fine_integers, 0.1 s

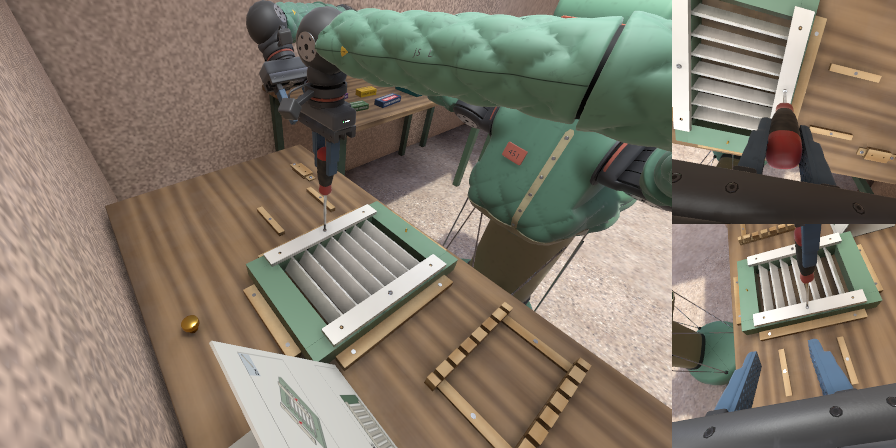R 676 -293 252, -6 66 -75, 100 9 0, 52. L 720 -124 223, 0 0 -100, 9 -100 0, 29. Camera 990 320 532, -42 -62 -67, -84 54 3
67616,-29319,25239,-17074,-18675,-6419,5222,72042,-12417,22308,-31361,-1417,57,2860

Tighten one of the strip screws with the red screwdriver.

67672,-29335,25193,-17067,-18696,-6429,5222,72088,-12441,21841,-31364,-1213,79,0
